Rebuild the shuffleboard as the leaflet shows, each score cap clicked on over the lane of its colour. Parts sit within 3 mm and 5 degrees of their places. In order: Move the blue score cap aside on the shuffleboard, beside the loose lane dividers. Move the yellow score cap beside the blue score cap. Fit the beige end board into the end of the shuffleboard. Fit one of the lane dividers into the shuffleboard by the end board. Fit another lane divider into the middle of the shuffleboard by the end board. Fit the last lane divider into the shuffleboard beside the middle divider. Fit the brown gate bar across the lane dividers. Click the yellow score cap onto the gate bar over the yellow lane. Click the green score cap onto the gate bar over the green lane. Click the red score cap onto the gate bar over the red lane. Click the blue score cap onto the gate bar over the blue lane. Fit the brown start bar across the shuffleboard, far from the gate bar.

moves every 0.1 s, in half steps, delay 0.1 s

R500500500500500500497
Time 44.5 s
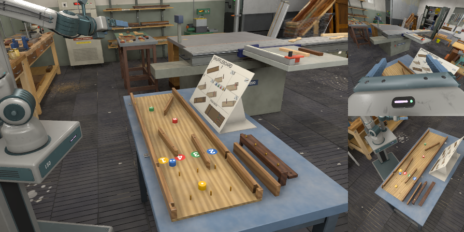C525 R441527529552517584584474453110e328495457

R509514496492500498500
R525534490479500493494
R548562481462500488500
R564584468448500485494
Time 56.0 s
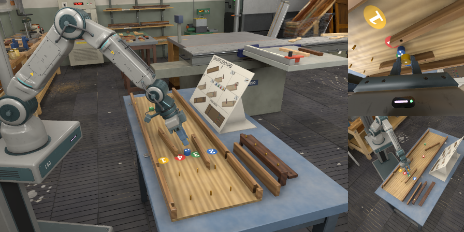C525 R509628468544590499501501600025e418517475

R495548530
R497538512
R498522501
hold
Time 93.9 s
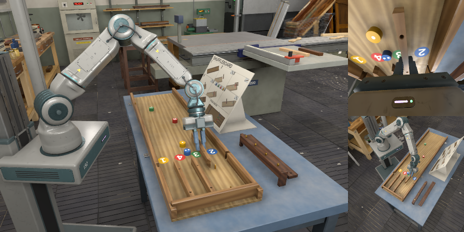C525 R523633462510592461597499522013e451526505

R480462538500436500500
R477476544500424500500
R474484547500418500500
R471484549501418502500
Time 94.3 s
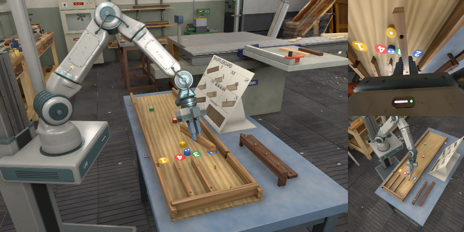C525 R520625469524592468581499559013e440514500

R471484550501418502500
R471484550502418500500
R470484552500416500500
R469484552500416500500
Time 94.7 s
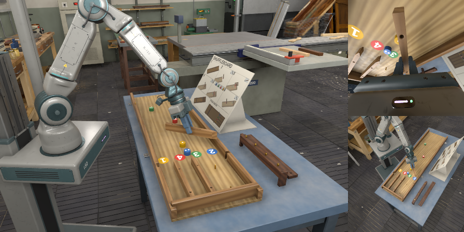C525 R514622479537592487534499594013e432504487

R469486550502418500500
R467484550502420500500e487486419
R465484549502418500500e490492432
R464486553502416500500
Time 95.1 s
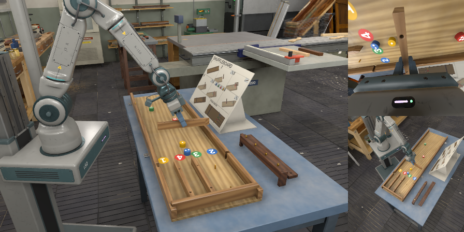C525 R508619489539592509477500597013e428500470

R465486551502416500500
R463484549500416500500
R461484550500414500500
R459484550501414502500
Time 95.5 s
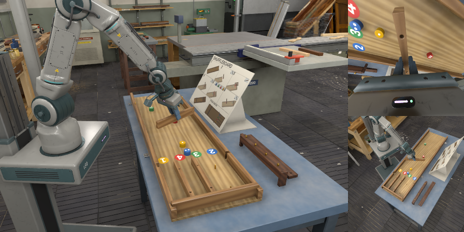C525 R500616499528592529427500568013e427500458

R460484546501416502500
R460484546502416500500
R458486545500416498500
R458486543500418500500
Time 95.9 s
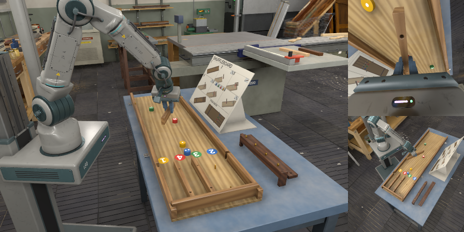C525 R492613509506592539401500515013e432503450

R464494536500426500500
R470506530500436500500
R481520520500458500500
R489528512500478500500
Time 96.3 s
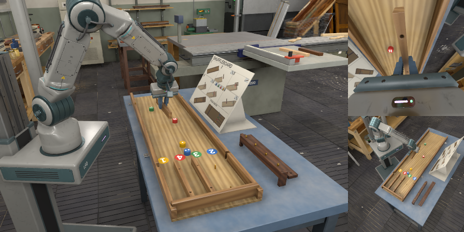C525 R484612517486592537407500463013e439507448

R495522505
R498510500500498500500
hold
hold
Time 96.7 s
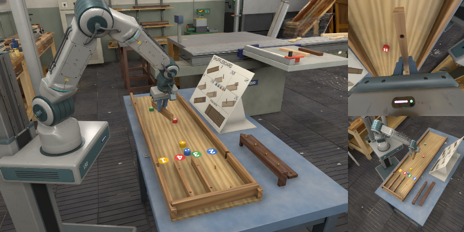C525 R483616518482592535411500454013e443510448

R500500500
B493500492
B480500477
R498498500 B464501457
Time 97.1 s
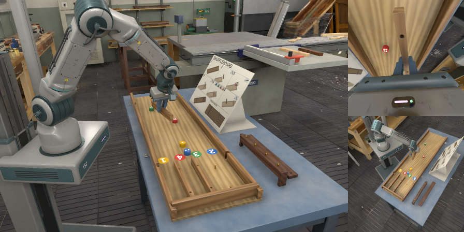C525 R482616518482592535411500454013e443510448

R497496497 B451503440
B442504430
B439504427
R498500500 B440504430
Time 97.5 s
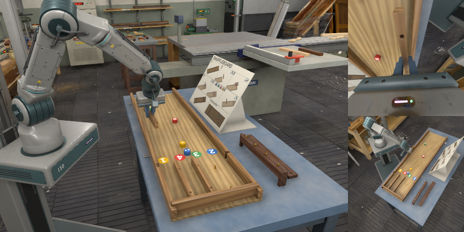C525 R469616502488592538405500470013e421510440

B445504436
B455503448
R502500500 B469502465
R503500503 B485501485
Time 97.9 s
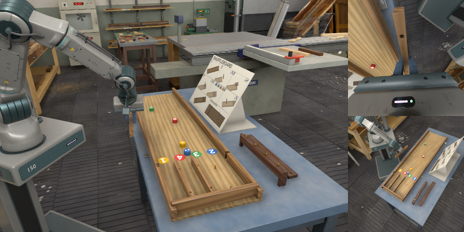C525 R452616488495592539401500487013e393510436

B500501494
R501500502 B512501489
B522500474
R501500496 B530500458
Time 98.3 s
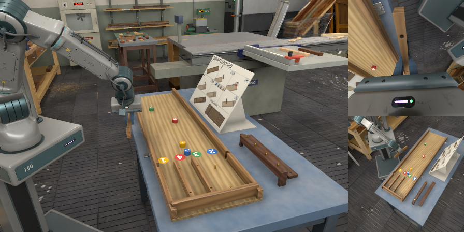C525 R453616486496592539401500489013e390510435

B538499446
R501500496502500500500 B546498437
B553497428
B558496422
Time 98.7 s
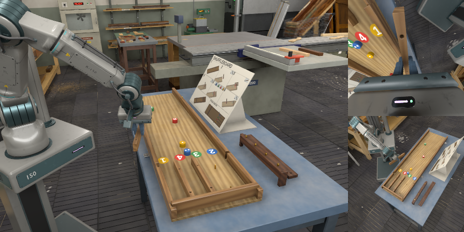C525 R467616459502592540400500504013e397510421

R500500498 B561495417
B564495413
B566494413
B566494415
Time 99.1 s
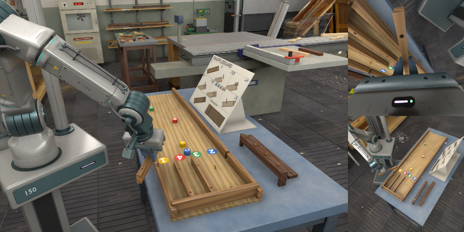C525 R481616415511592538404500527013e403510394

B564494417
B560495423
B556495429
B550496437
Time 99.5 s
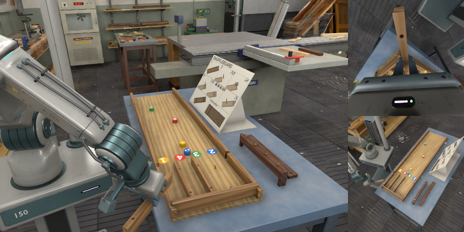C525 R485616369519592535412500548013e404510366

B543497447
B535497458
B527498469
B517498480
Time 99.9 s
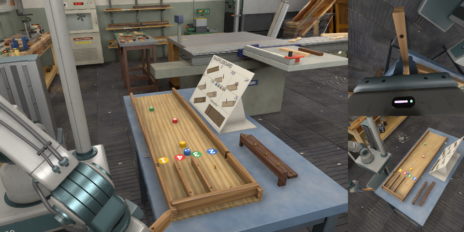C525 R481616338524592532421500561013e400511346

R501500502 B508499494
R502498507 B502499503
B501499512
R500500500 B503499523
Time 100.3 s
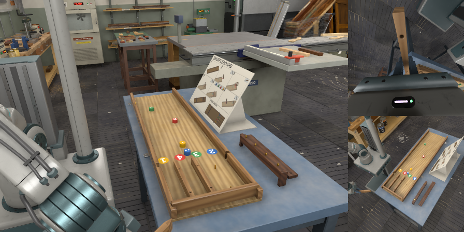C525 R481616334525592531421500562013e400511341

R500500500 B506499534
B508499546
B510499556
R501500502 B511499566
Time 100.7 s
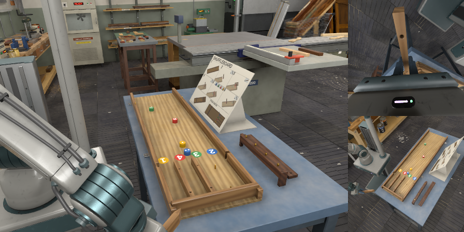C525 R489616342522592534416500554013e407510341

B512499574
B513500581
B514500586
R500500500500498500500 B514500591
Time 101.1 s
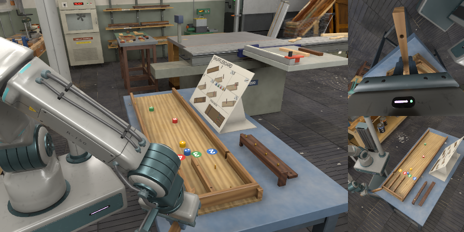C525 R503616358515592537407500537013e422510341

B514500593
B515500593
B515500592
B515500590
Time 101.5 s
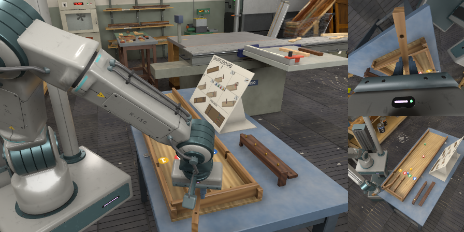C525 R515616382505592540401500513013e440511346

B514500587
B513500580
B512500574
B511500565
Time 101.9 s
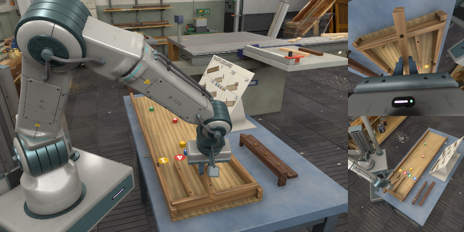C525 R521616406496592540400500490013e456511354

B509500555
R500498498 B508500545
B506499533
R500500498500502500500 B504499521
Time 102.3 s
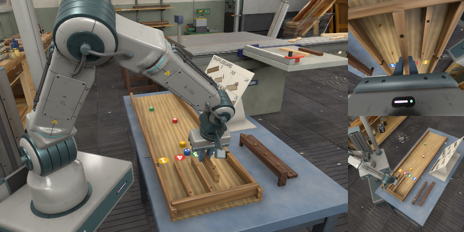C525 R522616421491592539403500477013e466511362

R500500498
hold
hold
R500500498
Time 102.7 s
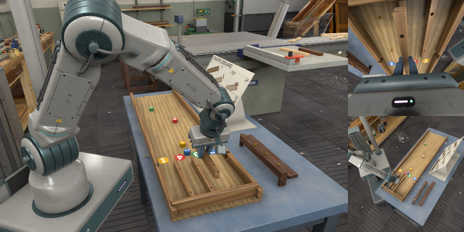C525 R522616424490592538403500474013e468510364

hold
hold
hold
hold
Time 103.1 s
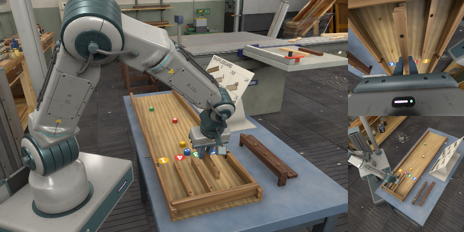C525 R522616423490592539403500475013e468511363

R516496504 B500500500
R535496509
R558508516
R569526519
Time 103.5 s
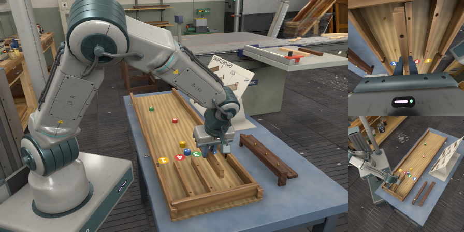C525 R527616425490592538403500475013e470512364

R556548516498498500500
R535562509
R514556503
R504542499
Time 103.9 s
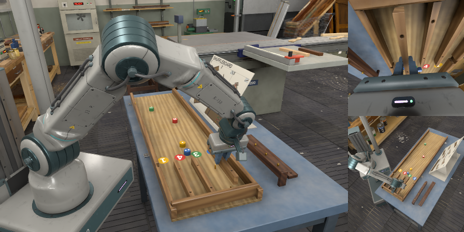C525 R536626427489592538403499474013e482521366

R500522500500500498500
hold
hold
R499500498
hold
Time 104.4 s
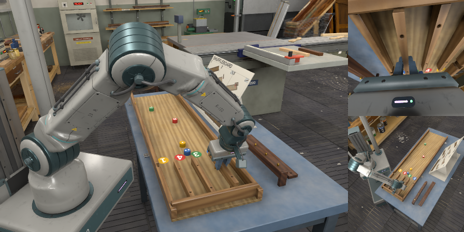C525 R537630427490592538403500474013e484524365

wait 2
R500500500
R500506502
R500510502
R500512502
R500510500
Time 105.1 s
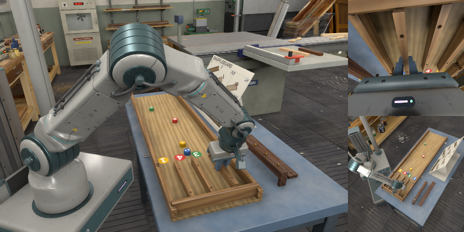C525 R537631428490592538403500474013e485524365

R500510500
R500512500
R499514498
R499512498
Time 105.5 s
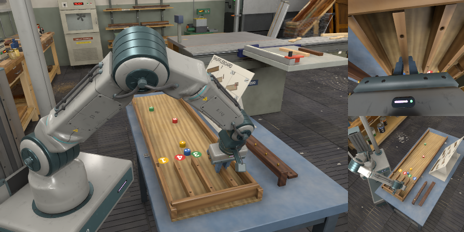C525 R537633428490592538403500474013e486526365

R499510498
R500512498
R500512498
R500510498
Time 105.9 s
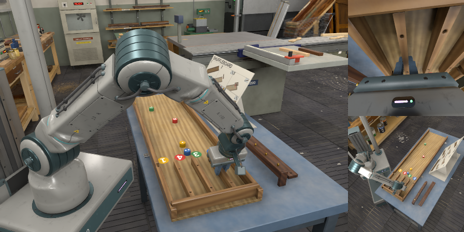C525 R537636428490592538403500474013e487527365

hold
hold
R500500500
hold
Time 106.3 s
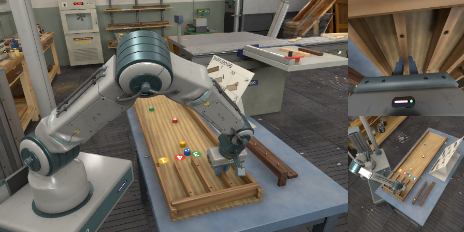C525 R537636428490592538403500474013e488527365

hold
hold
R500500500500500500519
hold
hold
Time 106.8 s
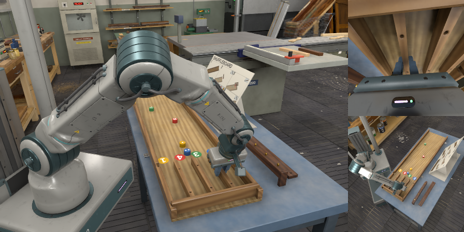C525 R537636428490592538403500474029e487527365

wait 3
R500486498
R502468499
R513438505
R529422515502500500504
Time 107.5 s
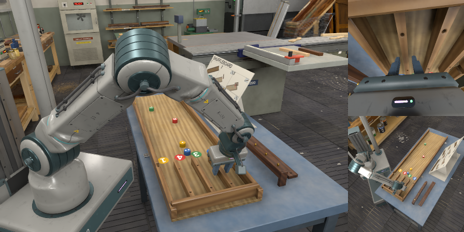C525 R537634427490592538403500474032e486526365

R562426532
R591446547504500501504
R611474559
R615492560504498501500
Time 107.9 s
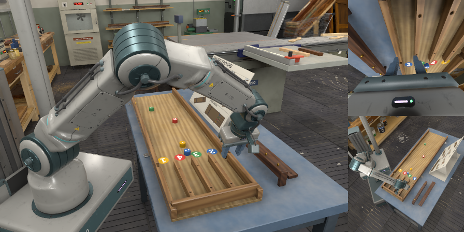C525 R548619433490591539403501474040e488526370

R606502555
R589504547502500500504
R566504533502500500500
R544502521
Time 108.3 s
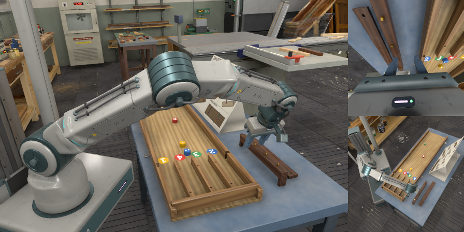C525 R569618444488590541404500473044e501541381

R522500510
hold
R500500500
hold
